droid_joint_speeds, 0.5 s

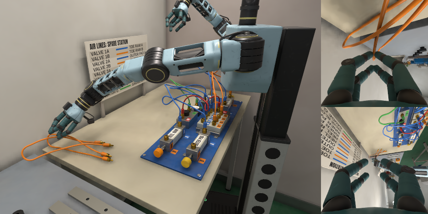R joints 123 80 -80 114 -53 86 77, 397 -230 461, 32 56 -77, -87 50 0, 26, tips 19 -21 131, 19 21 131, -19 21 131, -19 -21 131. L joints 86 7 -146 29 -100 51 -172, 732 348 98, 50 61 -61, -77 64 0, 1, tips 18 7 132, 19 -10 132, -19 -6 132, -19 4 132. Torso joints 772. Base. Camera 154 879 495, 25 -88 -40, -96 -27 -2

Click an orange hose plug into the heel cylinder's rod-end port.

[0.00, 0.00, 0.00, 0.00, 0.00, 0.00, 0.00, 0.76, 0.000, 0.000, 0.000, 0.000, 0.000, 0.000, 0.000, 0.000, 0.000, 0.000, 0.000, 0.000, 0.00, 0.00, 0.00, 0.00, 0.00, 0.00, 0.00, 0.74, 0.000, 0.073, 0.016, 0.000, -0.078, 0.027, 0.000, -0.081, 0.028, 0.000, 0.085, 0.028, 0.000, 0.000, 0.000, 0.000]
